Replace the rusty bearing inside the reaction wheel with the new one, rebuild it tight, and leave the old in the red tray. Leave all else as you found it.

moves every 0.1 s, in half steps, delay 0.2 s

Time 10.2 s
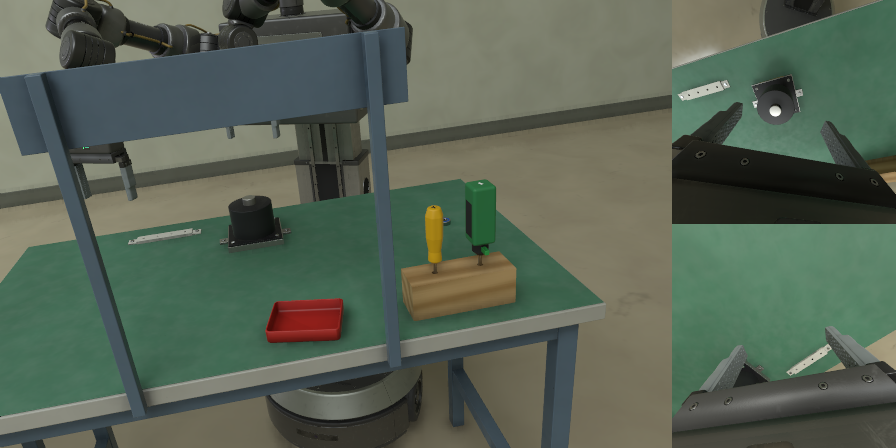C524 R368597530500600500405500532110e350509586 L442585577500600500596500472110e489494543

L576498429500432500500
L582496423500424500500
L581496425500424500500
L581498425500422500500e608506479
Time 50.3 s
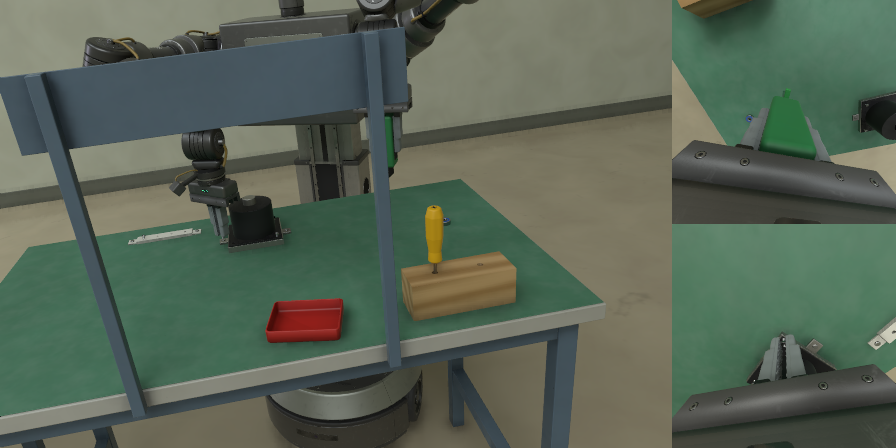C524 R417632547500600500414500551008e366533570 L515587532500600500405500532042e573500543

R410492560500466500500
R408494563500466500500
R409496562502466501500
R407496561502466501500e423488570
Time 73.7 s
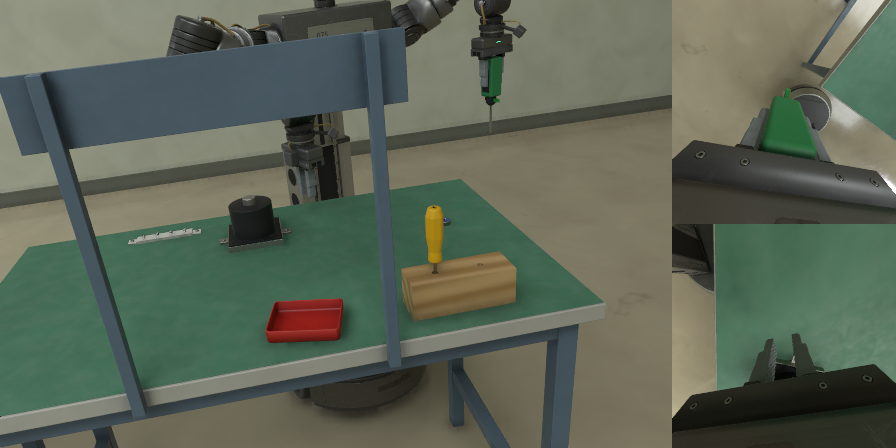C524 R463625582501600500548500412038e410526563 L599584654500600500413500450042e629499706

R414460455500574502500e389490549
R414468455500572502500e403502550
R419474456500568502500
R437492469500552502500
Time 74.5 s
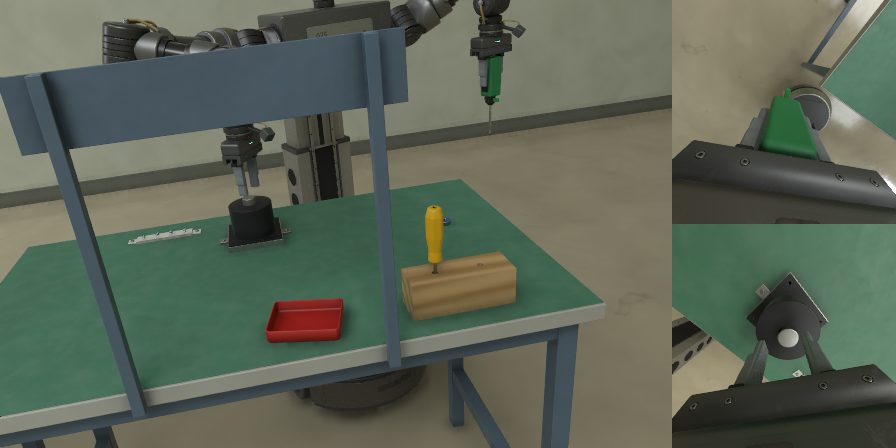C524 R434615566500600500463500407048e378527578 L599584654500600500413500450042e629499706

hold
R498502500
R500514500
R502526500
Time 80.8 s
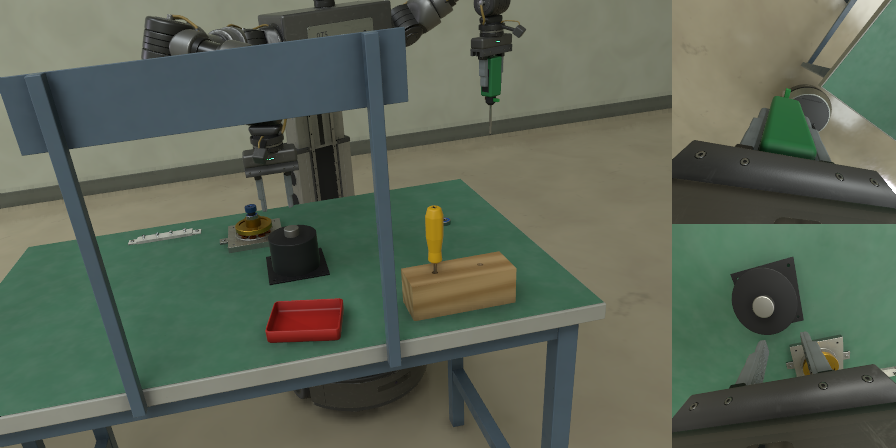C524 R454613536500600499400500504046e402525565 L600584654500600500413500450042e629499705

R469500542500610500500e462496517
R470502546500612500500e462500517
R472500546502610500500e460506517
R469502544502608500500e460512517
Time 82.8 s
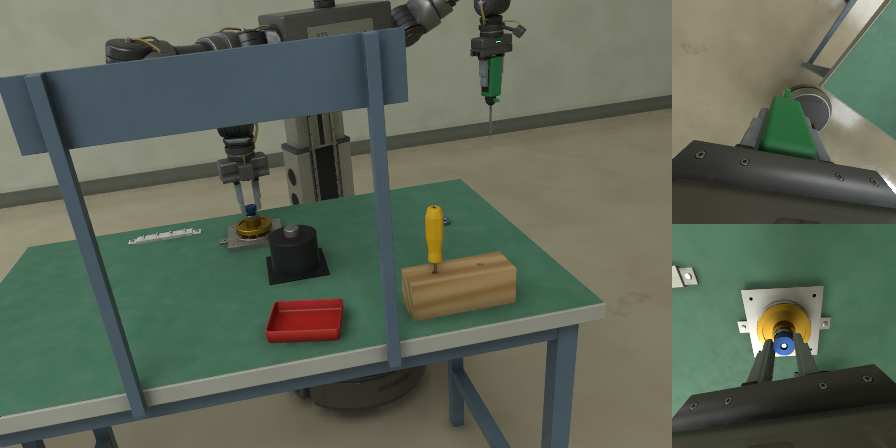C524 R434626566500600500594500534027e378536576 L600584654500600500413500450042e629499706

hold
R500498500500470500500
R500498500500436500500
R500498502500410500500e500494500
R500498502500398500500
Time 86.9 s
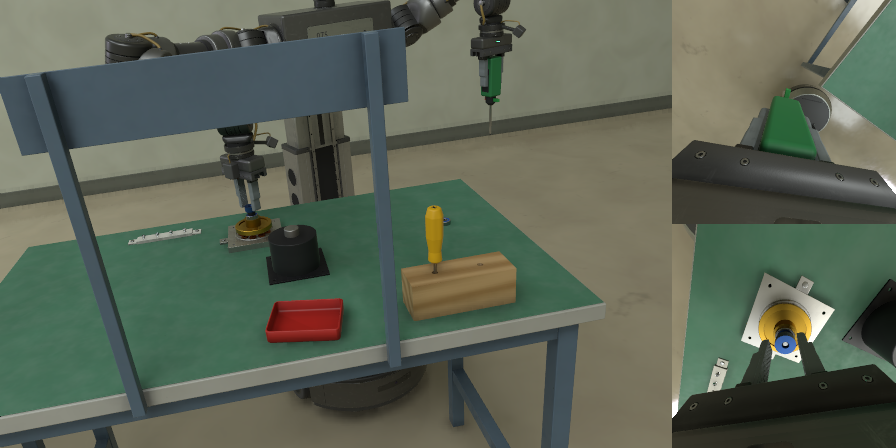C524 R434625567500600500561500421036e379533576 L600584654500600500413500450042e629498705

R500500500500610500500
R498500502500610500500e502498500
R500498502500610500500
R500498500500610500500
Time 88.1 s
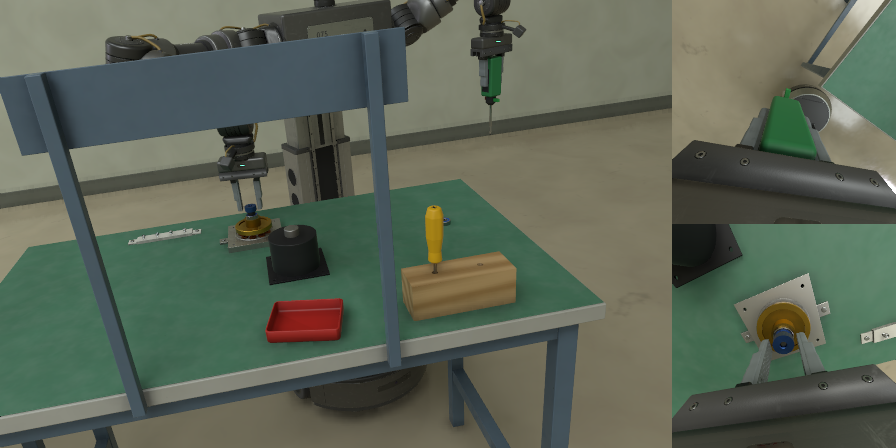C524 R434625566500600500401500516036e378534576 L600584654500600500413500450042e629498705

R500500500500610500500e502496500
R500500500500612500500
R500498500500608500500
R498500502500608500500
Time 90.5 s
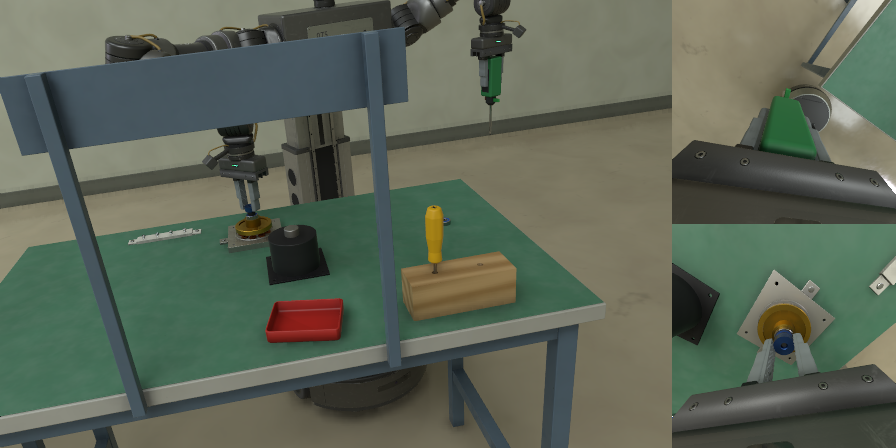C524 R434625566500600499406500535027e378534576 L600584654500600500413500450042e629499706

R499500504500390502500
R499500504500390502500
R499500504500390502500
R499500504500392500500e504494499
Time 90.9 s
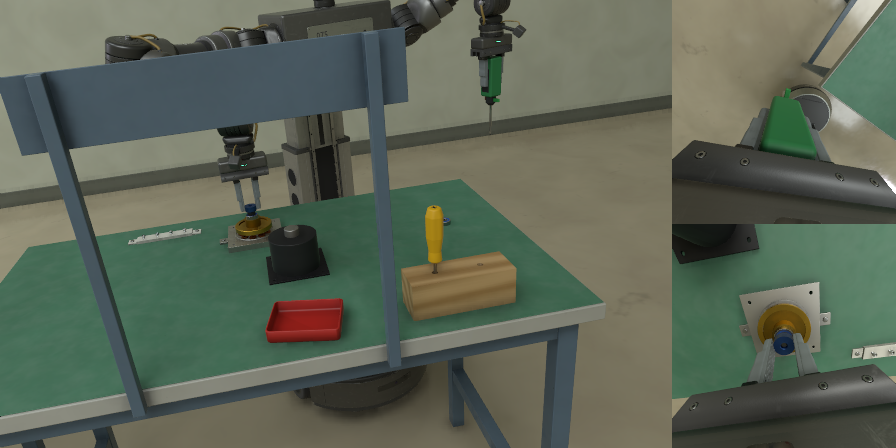C524 R434625566500600499410500457027e378535576 L600584654500600500413500450042e629499706

R499500504500392500500
R498500502500390502500
R498500502500390502500
R498500502500390502500
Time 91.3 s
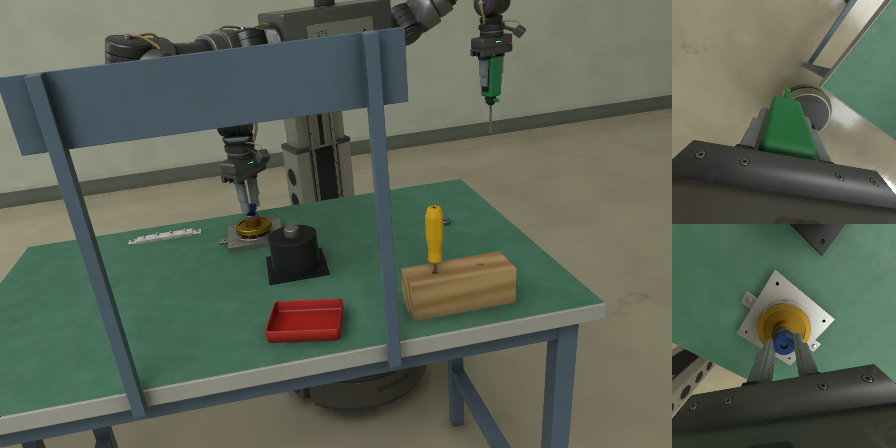C524 R434625566501600500467500406027e378534576 L600584654500600500413500450042e629498705

R498498502500390500500e500494502
R498498502500390500500
R498496502500392500500
R498496502500392500500
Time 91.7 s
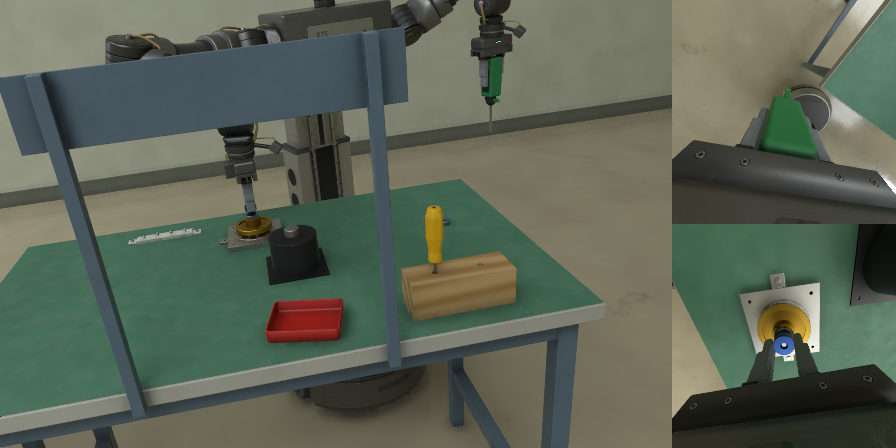C524 R434625566500600500544500410027e379534576 L600584654500600500413500450042e629499706

R498494502500402500500
R498494500500418500500e502492500
R498494500500452500500
hold
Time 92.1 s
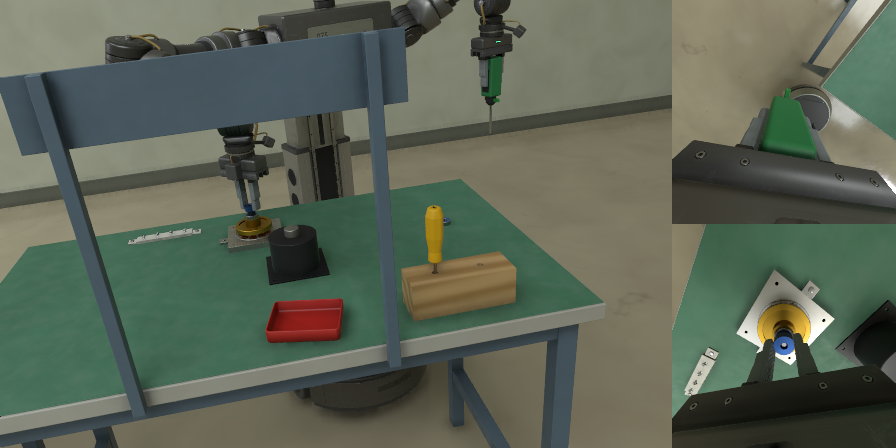C524 R434625566500600500592500460027e379534576 L600584653500600500413500450042e629499706

hold
hold
R498494500498532500510
R498494500498566500500
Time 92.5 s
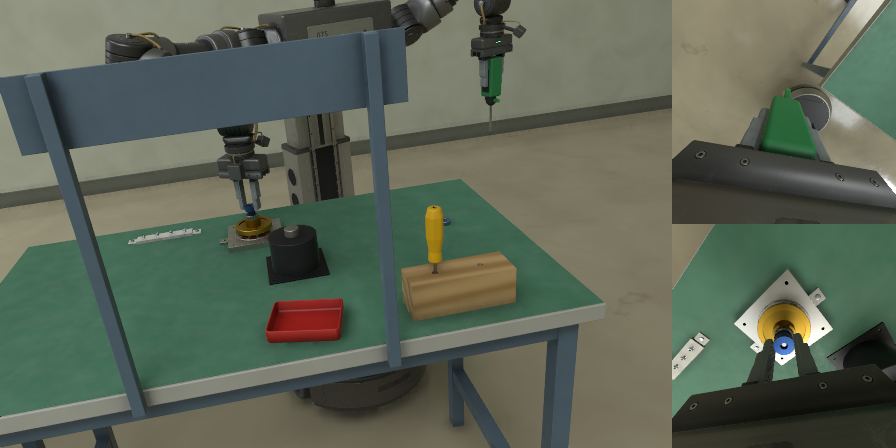C524 R434625566500600500595500467027e379533576 L600584654500600500413500450042e629499705

R498498500500592500500
R500504502500604500500
R500504500500608500500e502500500
R500502500500610500500
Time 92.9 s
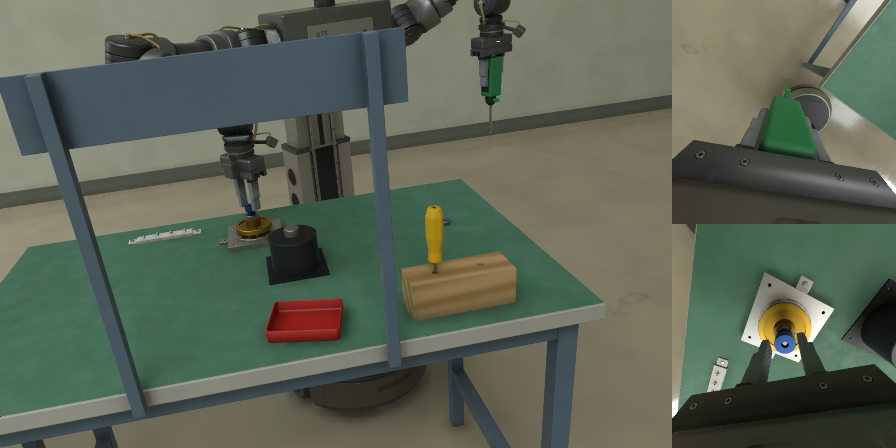C524 R434625566500600500560500420037e378534576 L599584654500600500413500450042e629499705

R500500500500610498500
R500498500500608500500e498498500
R500500500500610500500
R500500500500610500500
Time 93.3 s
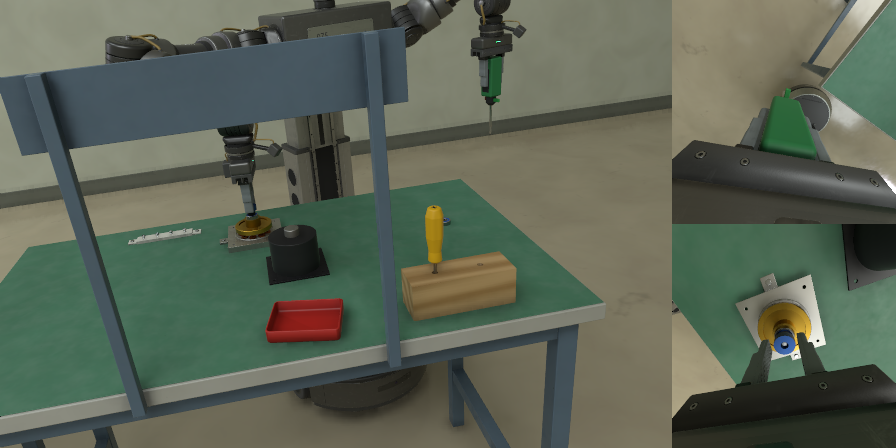C524 R434625566500600500485500401037e378534577 L600584654500600500413500450042e629499706

R500500500500610500500e500500500
R500500500500608500500
R500500500500608500500
R498500502500610500500e500496500
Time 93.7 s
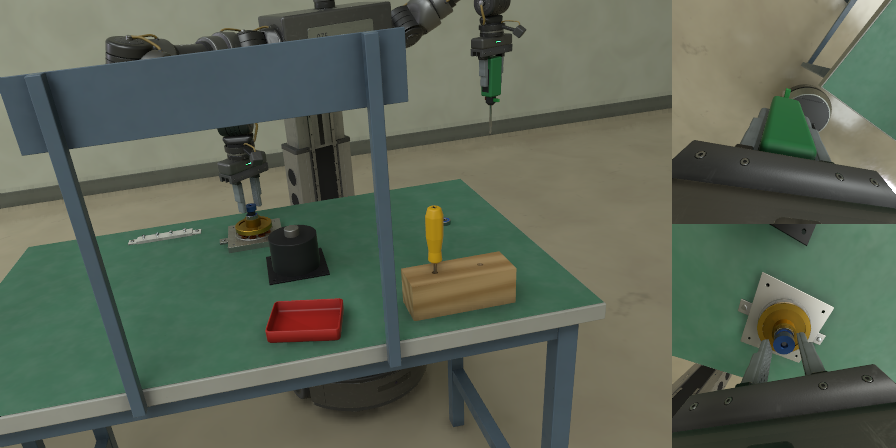C524 R434625566500600500419500441037e379534576 L600584654500600500413500450042e629499706

R498500502500608500500
R500498500500608500500
R500500500500610500500
R500500500500610500500
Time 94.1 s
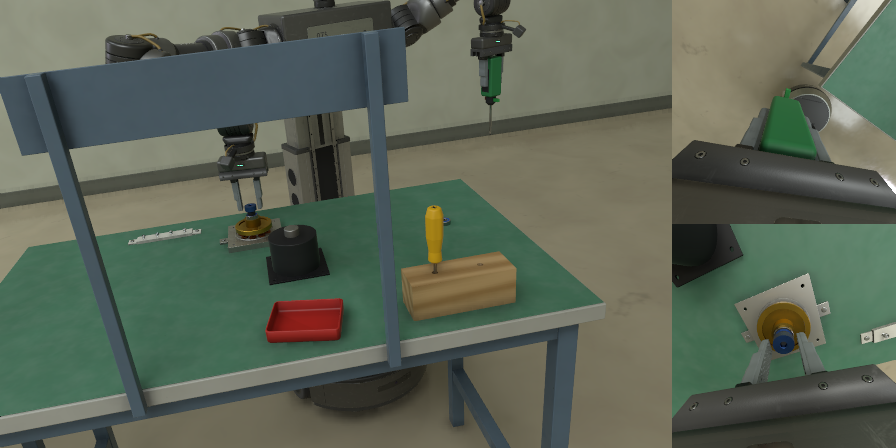C524 R434625566500600500401500516037e378534576 L600584654500600500413500450042e629499706

R500500500500610500500e502496500
R498500500500610500500
R500498500500610500500
R500500500500608500500
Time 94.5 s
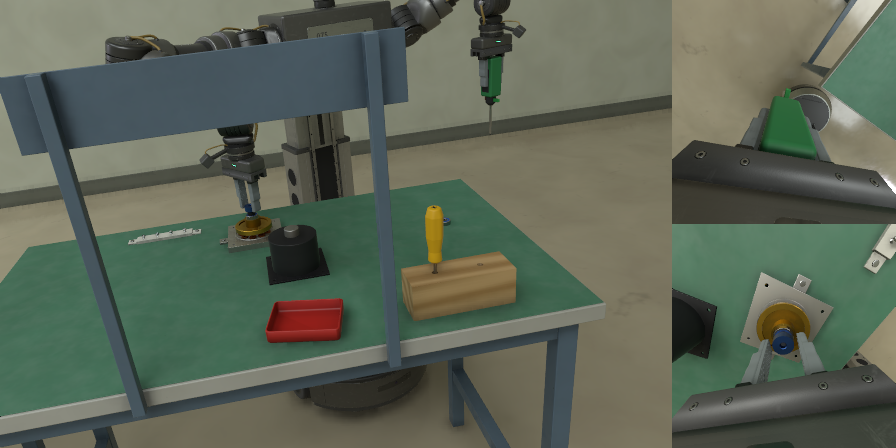C524 R434625566500600500443500582037e378534576 L599584654500600500413500450042e629499706

R500500500500610500500e500498500
R498500500500610500500
R500498500500610500500
R500500502500606500500
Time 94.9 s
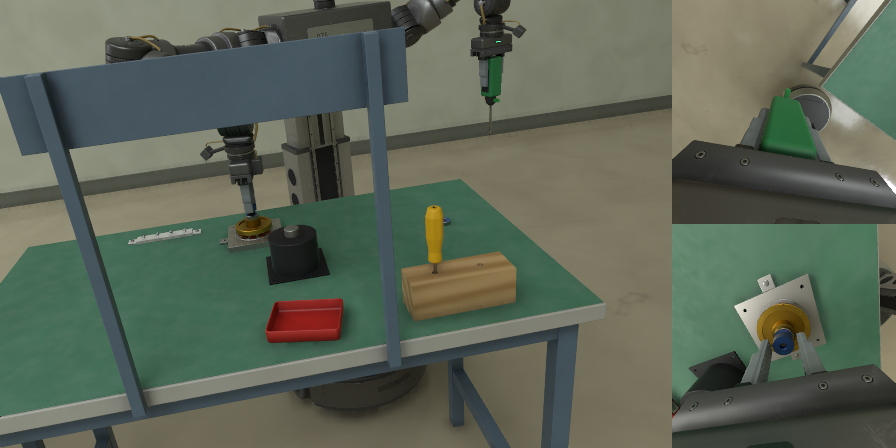C524 R434625566500600500519500598037e378535577 L600584654500600500413500450042e629499706

R500500502500596500500e500496498
R498500500500576500481
R498500500500516500500
R500500500500456500500
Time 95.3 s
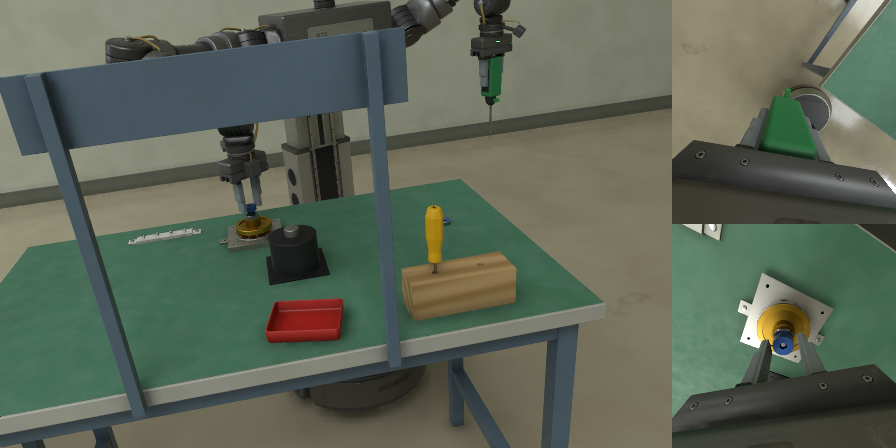C524 R434625566500600500576500565037e378535576 L600584654500600500413500450042e629498705

R500498500500414500500
R500498500500396500500e500498500
R500498502500390500500
R500498502500392500500
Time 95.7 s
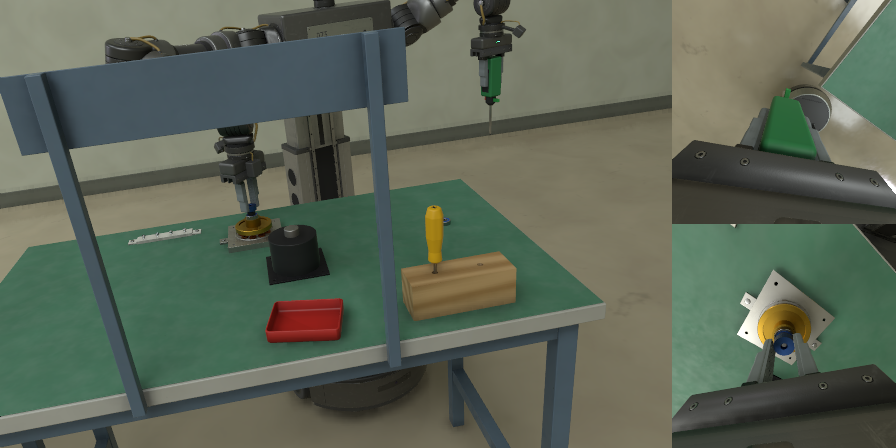C524 R433625566500600500536500593027e378535576 L599584654500600500413500450042e629499705

R500498502500392500500e504492499
R500498502500390500500
R500498502500388500500
R501498504500392500500
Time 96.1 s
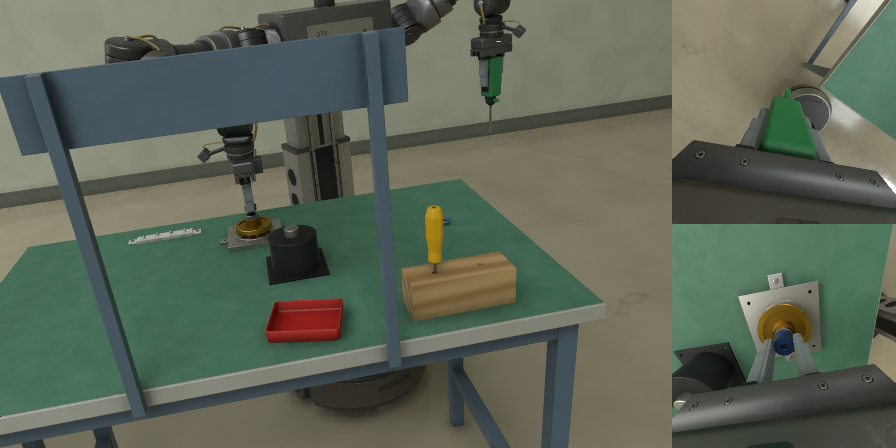C524 R433625566500600500459500591027e378534576 L599584654500600500413500450042e629498705

R501498504500390500500
R501498504500390500500e504496499
R501498504500390500500
R501498504500392500500
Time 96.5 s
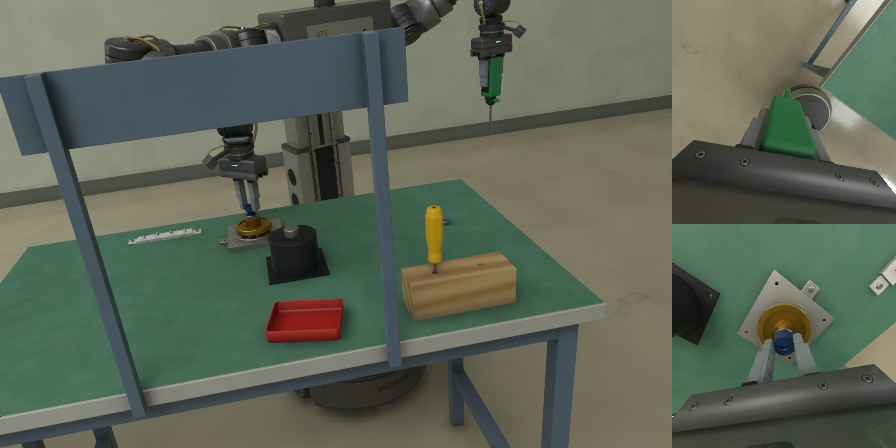C524 R434625566500600500406500534027e378534576 L599584653500600500413500450042e629498705

R499498504500392500500
R499498504500388500500e500494502
R499498504500390500500
R499498504500390500500
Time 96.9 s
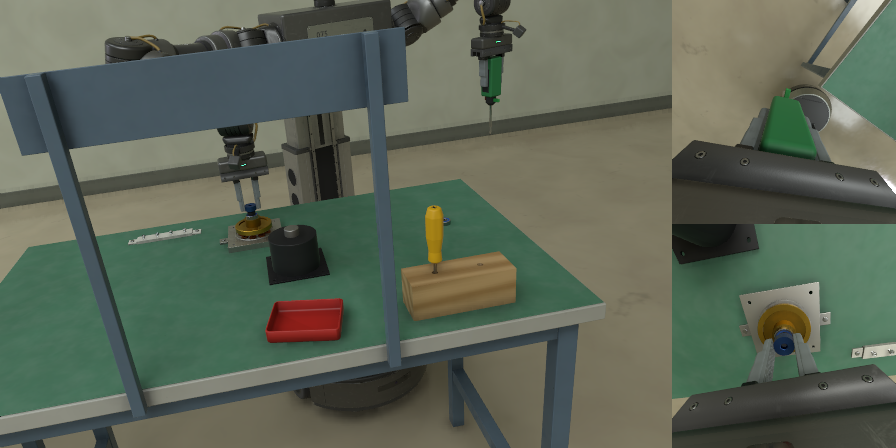C524 R434625566500600500410500457027e378534576 L600584654500600500413500450042e629499706

R499498504500392500500
R497498505500390500500e504496499
R496498503500390500500
R496498503500392500500
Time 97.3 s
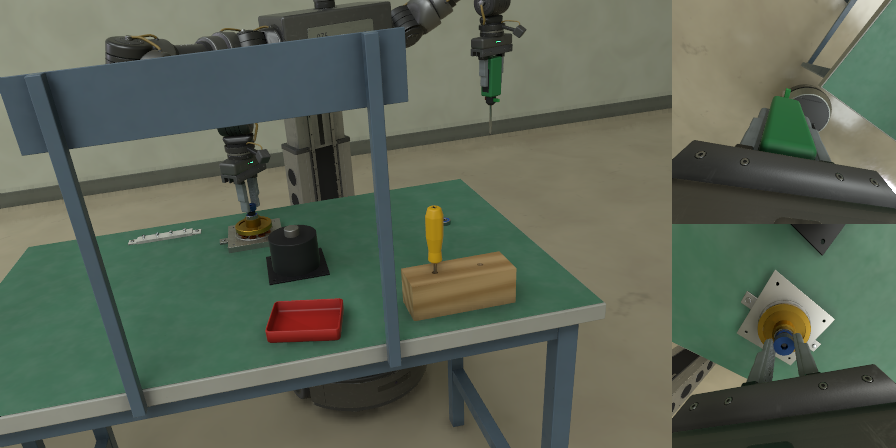C524 R434625566501600500467500405027e378534576 L600584654500600500413500450042e629499706

R496498503498390500500
R496496503498390500500e500494502
R496496503498390500500
R496494501498392500500
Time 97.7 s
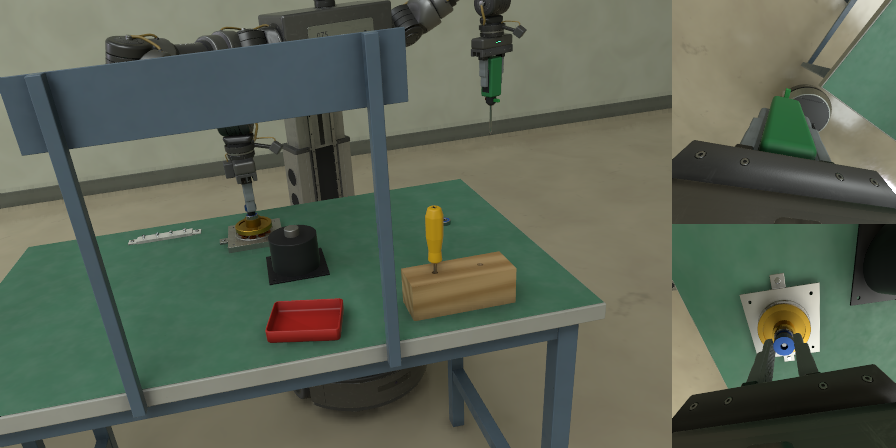C524 R434625566500600500544500410027e378534576 L600584654500600500413500450042e629499706

R498494500500402500500
R498492500500418500500
R498492500498452500500
hold
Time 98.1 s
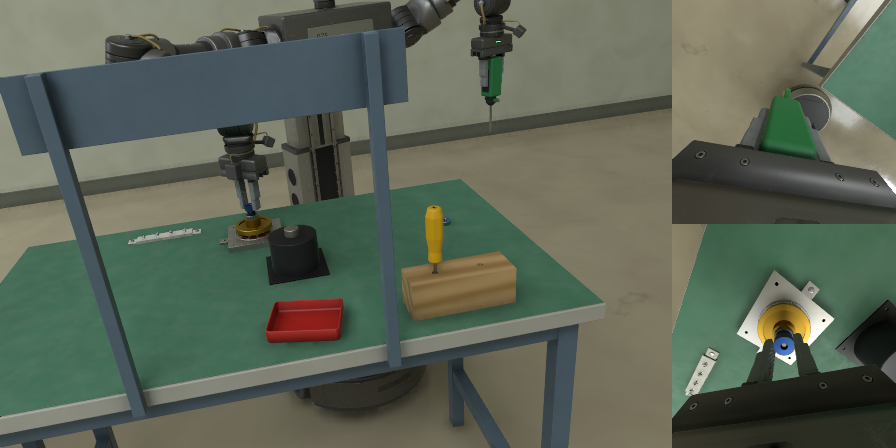C524 R434625566501600500591500459027e378534577 L600584654500600500413500450042e629499706

hold
hold
R498492500500532500510e504490499
R498494500500566500500
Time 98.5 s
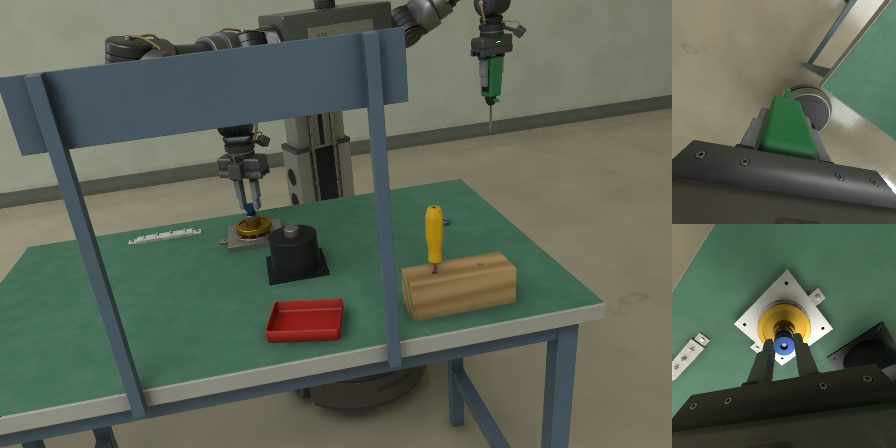C524 R434625566500600500594500467027e378534577 L600584653500600500413500450042e629499706

R498496500498590500500
R498504500498604500500
R500504500500608500500e502500500
R500504500502610500500
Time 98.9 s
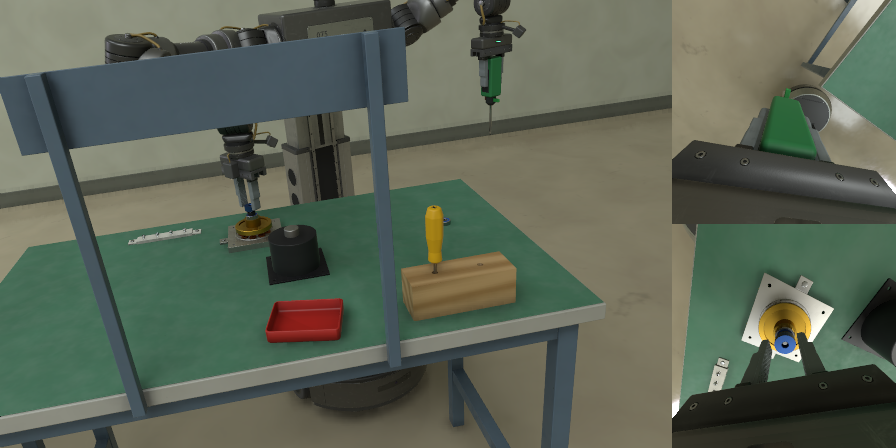C524 R434625566500600499560499420037e378534577 L600584654500600500413500450042e629499705

R500500500500610500500
R500498500500608500500
R500498502500608500500e500498500
R498500502500610500500
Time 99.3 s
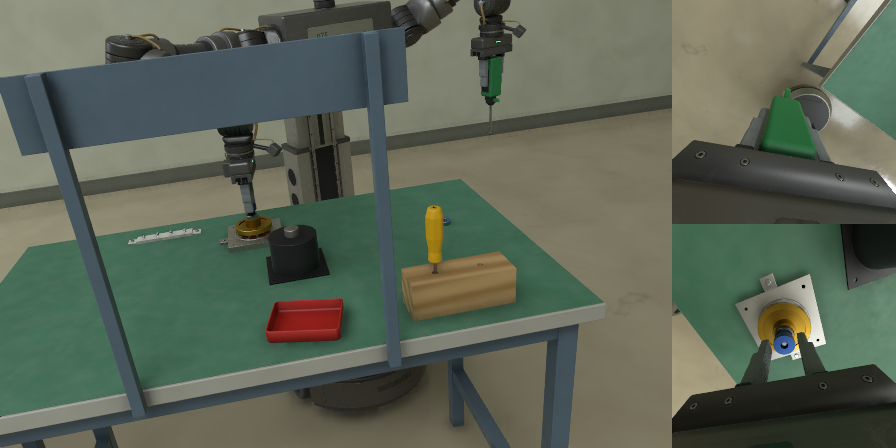C524 R434625566500600500486500401037e378534576 L600584654500600500413500450042e629499706

R500500500500610500500
R500500500500608500500e502498498
R500500500500608500500
R500500500500608500500
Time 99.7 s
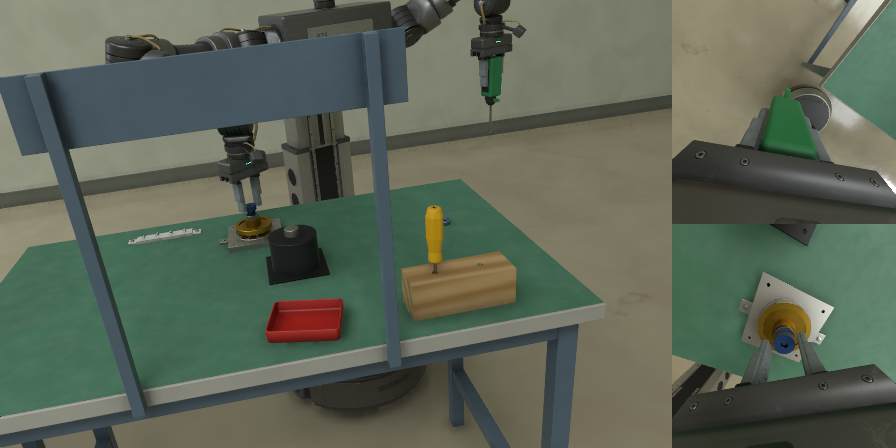C524 R434625566500600500419500441037e378534576 L600584654500600500413500450042e629499706

R498502500500610500500
R500498500500610500500e500498502
R498498500500610500500
R500498500500610500500
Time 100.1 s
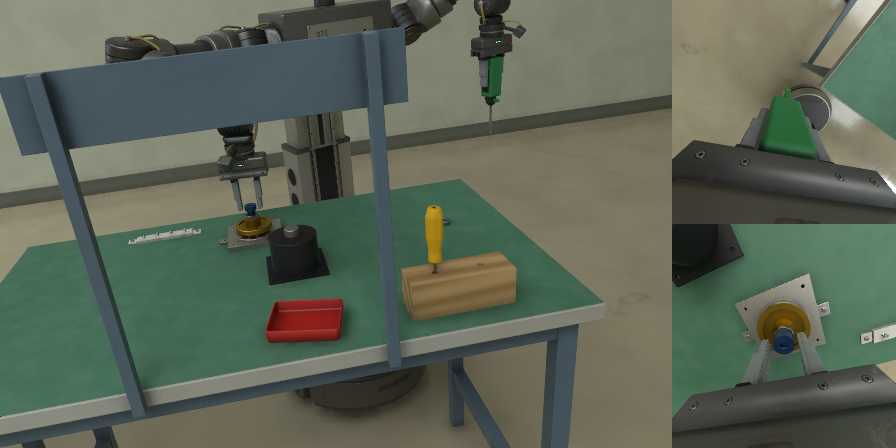C524 R434625566500600500401500516037e378534576 L600584654500600500413500450042e629499706

R500500502500608500500e502498498
R498502502500608500500
R500500500500608500500
R500500500500610500500
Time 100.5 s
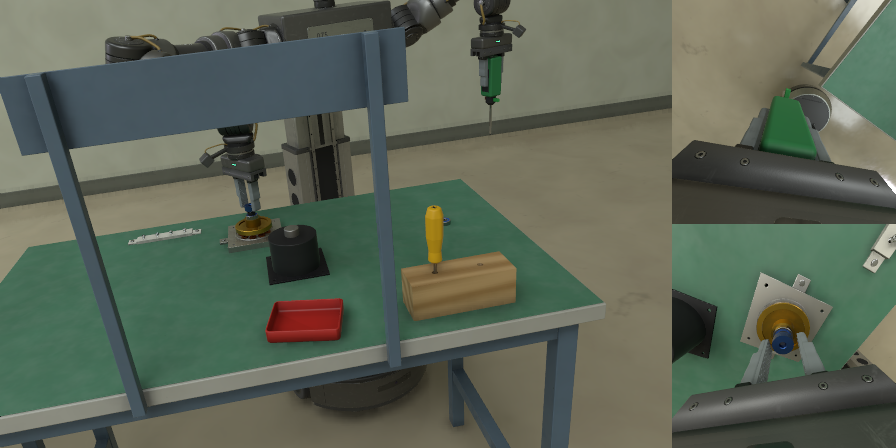C524 R434625566500600500442500582037e378534576 L600584654500600500413500450042e629498705

R500498500500608500500e502496500
R500500500500608500500
R500500500500608500500
R500500500500608500500
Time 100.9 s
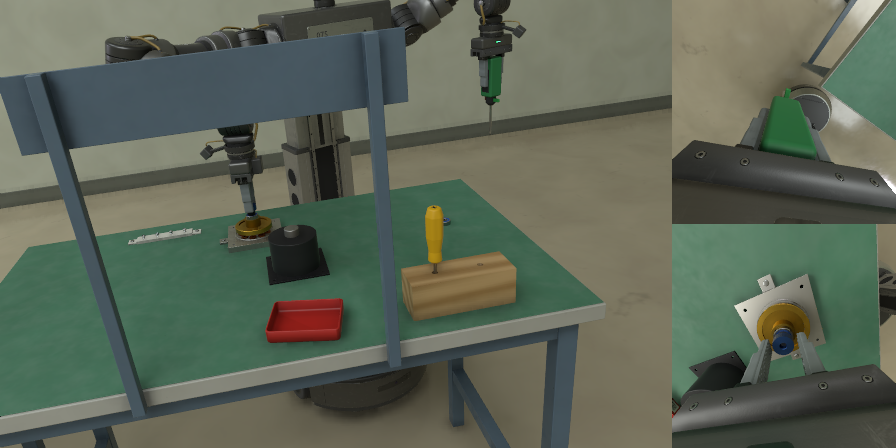C524 R434625566500600500518500598037e378535576 L600584654500600500413500450042e629499706

R498500500500598500500e498498500
R498500500500574500480
R500498500500516500500
R500500502500456500500
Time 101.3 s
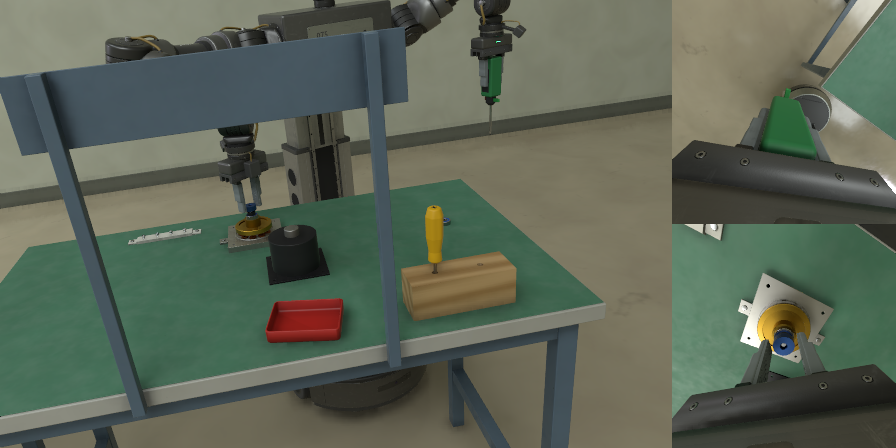C524 R434625566500600500576500566037e378535576 L600584654500600500413500450042e629499705

R500500500500416500500
R500500502500396500500e498496500
R500500502500390500500
R500500502500390500500
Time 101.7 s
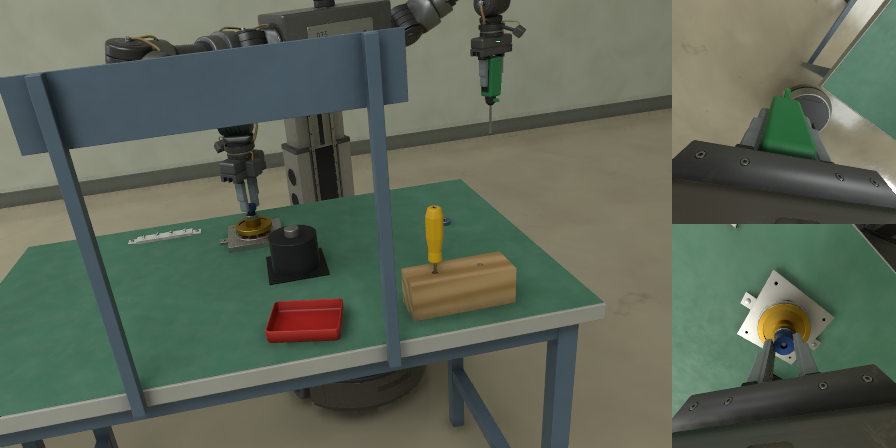C524 R434625566500600500536501593027e378535576 L599584654500600500413500450042e629499705

R500500502500390500500e500498500
R500500502500390500500
R500500502500390500500
R500500502500388500500
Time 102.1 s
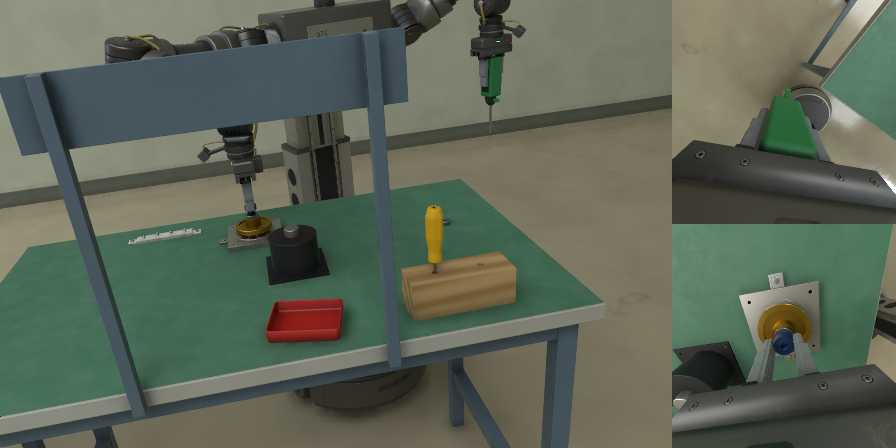C524 R434625566500600500459501591027e378534576 L599584654500600500413500450042e629498705

R501500504500390500500e504494499
R501500504500390500500
R501500504500390500500
R499500504500390500500
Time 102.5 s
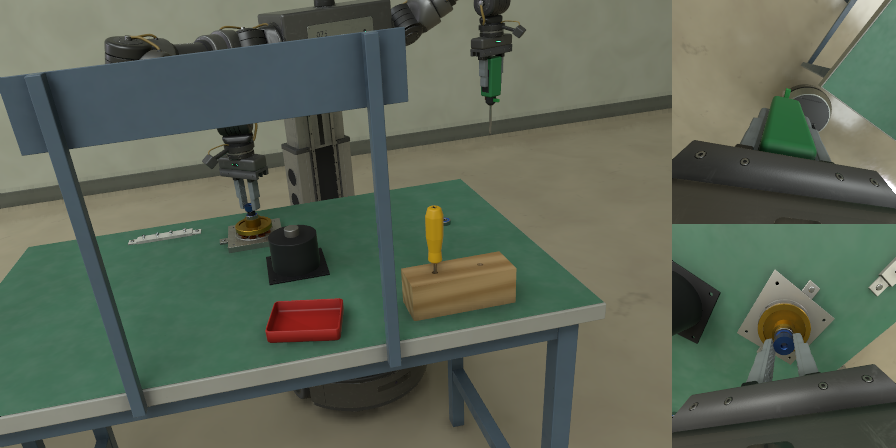C524 R434625566500600500406500534027e378534576 L599584654500600500413500450042e629499705

R499500504500390500500
R499500504500390500500e506494499
R499500504500390502500
R499500504500390502500
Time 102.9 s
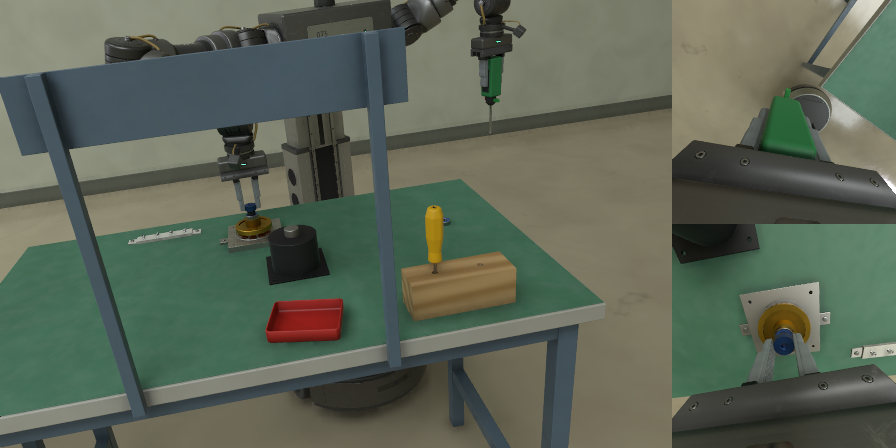C524 R434625566501600500410500457027e378534576 L600584654500600500413500450042e629498705

R498500502500390500500
R498500502500390500500
R498500502500390500500e504496499
R498500502500390500500
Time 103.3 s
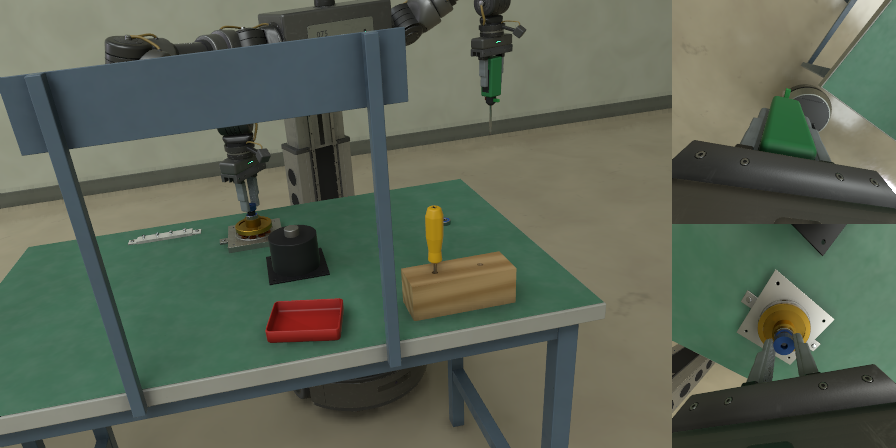C524 R434625566500600500468500405027e378534576 L600584654500600500413500450042e629498705

R498498502498390500500
R498498502500390500500
R498496502500390500500e500496502
R498494502498392500500
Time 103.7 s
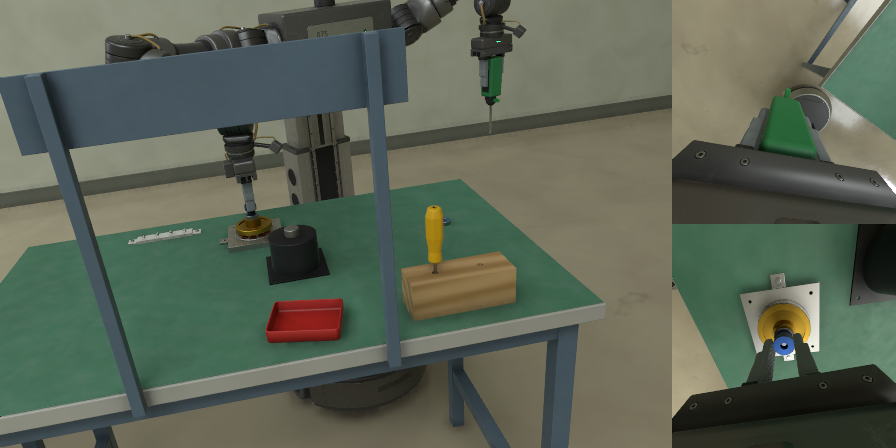C524 R434625566500600500545500410027e378534576 L600584654500600500413500450042e629499705

R498494502498402500500
R498494500500418500500e500494500
R498494500500452500500
hold
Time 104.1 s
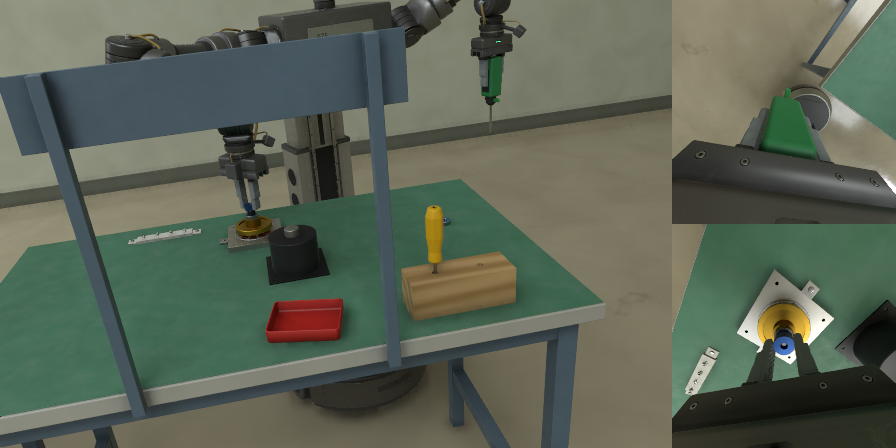C524 R434625566500600500592500460027e378534576 L600584653500600500413500450042e629499706

hold
hold
R498494500500532500510
R498494500500566500500
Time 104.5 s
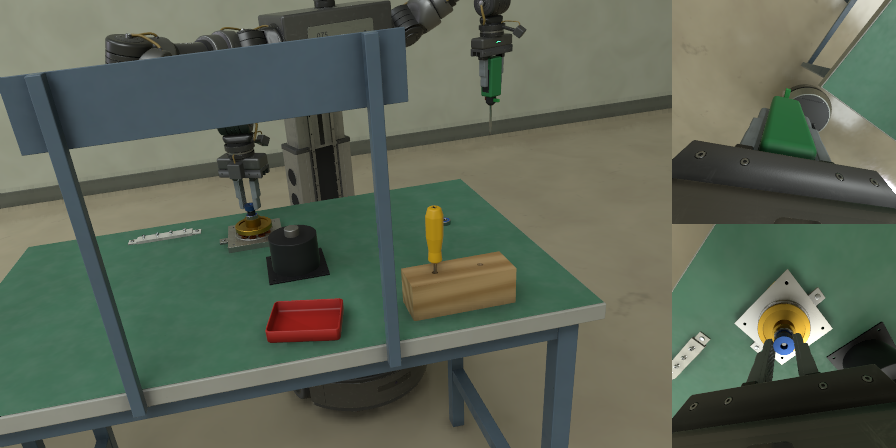C524 R434625566500600500595500467027e379533576 L600584654500600500413500450042e629499706

R500498502500592500500
R500504502500602500500e502498500
R500506500500608500500
R500502500500610500500
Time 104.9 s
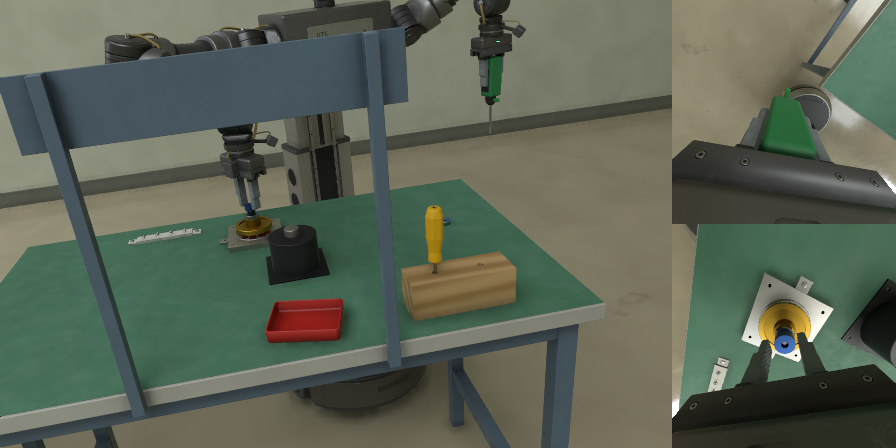C524 R434625566500600500561500421037e378534577 L599584654500600500413500450042e629499706

R498500500500610500500
R498500500500608500500e500498500
R500500500500610500500
R502500500500610500500
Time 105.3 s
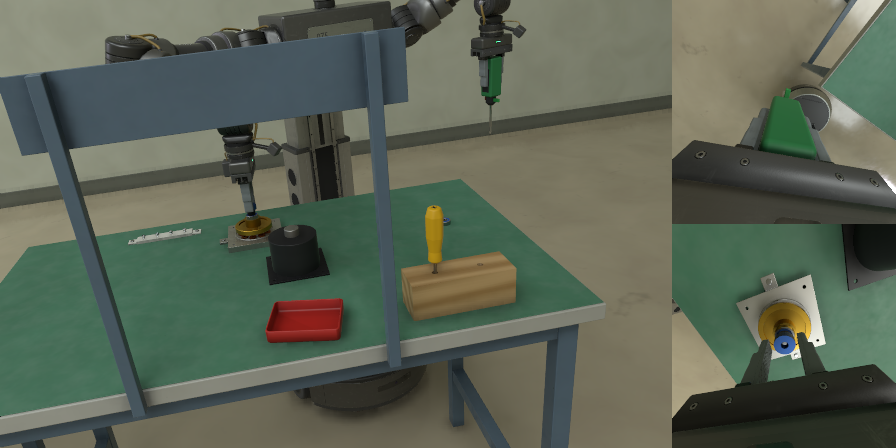C524 R433625566500600500476500403037e378534577 L599584654500600500413500450042e629499706

R500500500500610500500
R498500500500610500500e502498500
R498498500500610500500
R500498500500610500500
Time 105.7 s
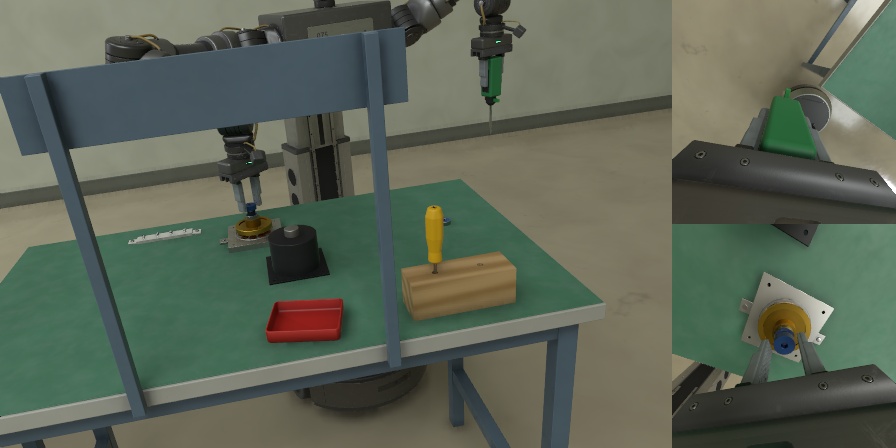C524 R434625566500600500419500441037e378534577 L600584654500600500413500450042e629499705

R500500502500610500500
R500500500500610500500e504498499
R498500500500608500500
R500500500500610500500
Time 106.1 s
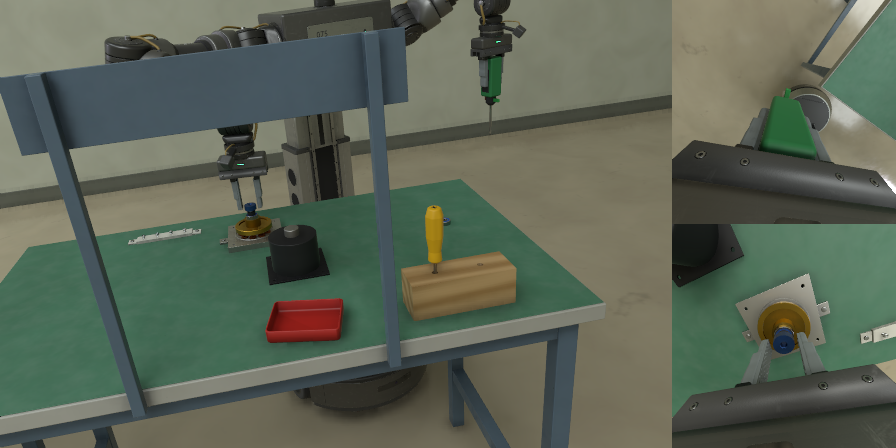C524 R434625566500600500401500516037e378534576 L600584654500600500413500450042e629499705

R500500502500608500500
R500500500500610500500e502498500
R498500500500610500500
R500498500500610500500
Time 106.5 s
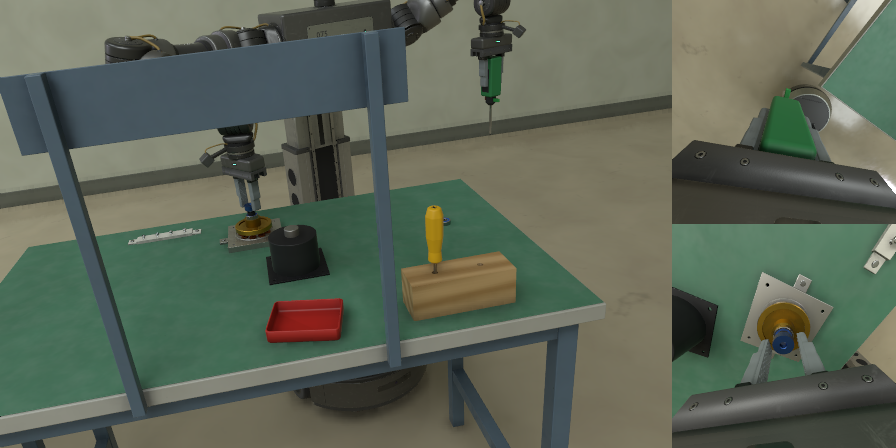C524 R434625566500600500442500582037e378535576 L599584654500600500413500450042e629499705

R500498500500610500500
R500500500500610500500e502496498
R498502500502610500500
R500500500500606500500
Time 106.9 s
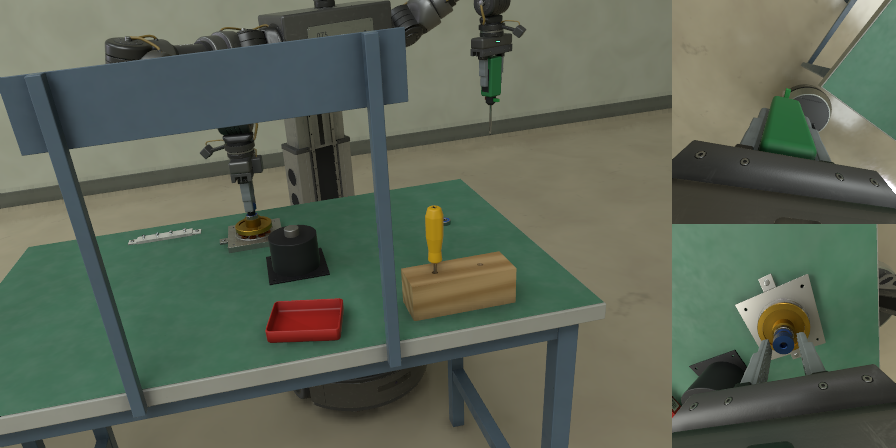C524 R434625566500600499518501598037e378535576 L600584654500600500413500450042e629499705

R498500502500596500500
R500498500500576500480
R500500502500518500500e500496500
R500500500500456500500
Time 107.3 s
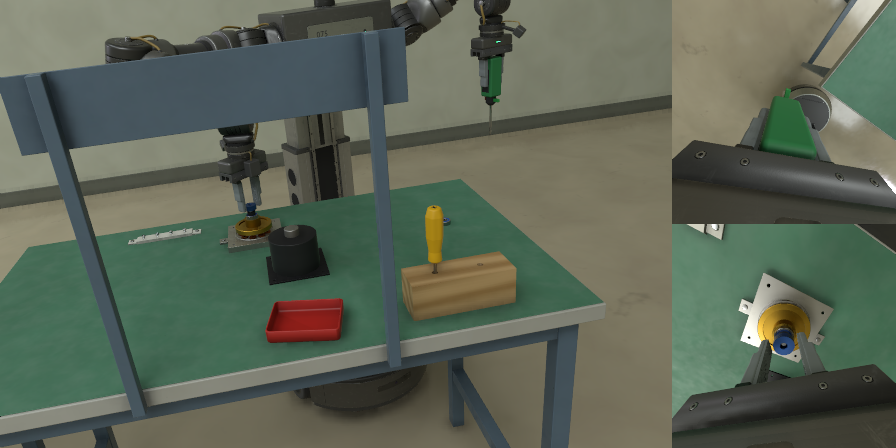C524 R434625566500600500576500565033e378535576 L600584654500600500413500450042e629498705

R500500502500414500500
R500500502500396500500e500498500
R500500502500390500500
R500500502500388500500
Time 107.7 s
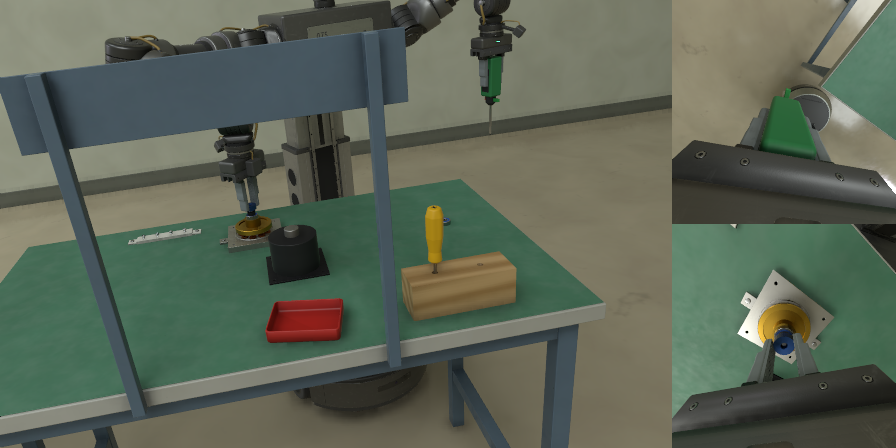C524 R434625566500600500537500593027e378535576 L599584654500600500413500450042e629499706

R500500502500390500500e502496500
R500500502500390500500
R500500502500390500500
R500500502500390500500
